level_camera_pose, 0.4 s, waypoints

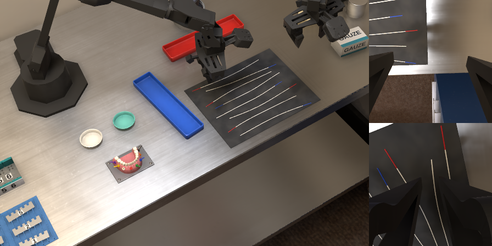R -11 1226 1101, 0 100 0, -27 0 96, 16. L 246 1117 1117, 1 100 6, 89 -4 45, 66. Camera 1282, -5 79 61, 100 7 0
R497806525500600500473500596016 L562779529501600506589496545066

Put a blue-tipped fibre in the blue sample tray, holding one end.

R497808525500600500471500596016
